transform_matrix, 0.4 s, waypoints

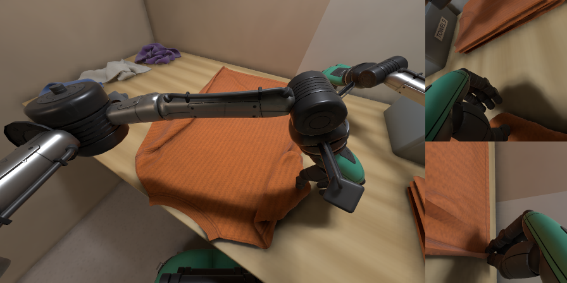R 731 -451 24, 38 -45 -80, 87 48 15, 0, tips 14 43 124, 22 52 126, 5 44 124, -13 47 121, -27 49 109. L 327 -217 43, 1 2 -100, 18 98 2, 32, tips 15 -24 124, 21 -70 126, 4 -70 126, -12 -71 122, -28 -73 109. Base. Head 0 34. Camera 214 0 345, 62 0 -78, 0 -100 0
right matrix: -0.318 0.867 0.385 0.731 0.753 0.477 -0.453 -0.451 -0.576 0.146 -0.804 0.024; gripper: 0.000; thumb: 0.014 0.043 0.124; index: 0.022 0.052 0.126; middle: 0.005 0.044 0.124; ring: -0.013 0.047 0.121; little: -0.027 0.049 0.109
left matrix: -0.983 0.184 0.011 0.327 0.184 0.983 0.015 -0.217 -0.008 0.017 -1.000 0.043; gripper: 0.032; thumb: 0.015 -0.024 0.124; index: 0.021 -0.070 0.126; middle: 0.004 -0.070 0.126; ring: -0.012 -0.071 0.122; little: -0.028 -0.073 0.109
base: 0.000 0.000 0.000
head: -0.001 0.601

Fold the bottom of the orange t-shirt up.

right matrix: -0.323 0.865 0.383 0.731 0.752 0.480 -0.451 -0.450 -0.574 0.142 -0.807 0.024; thumb: 0.022 0.084 0.098; index: 0.018 0.025 0.112; middle: 0.005 0.036 0.118; ring: -0.013 0.046 0.121; little: -0.028 0.049 0.109
left matrix: -0.982 0.189 0.014 0.327 0.190 0.982 0.021 -0.216 -0.010 0.023 -1.000 0.021; gripper: 0.031; thumb: 0.015 -0.023 0.125
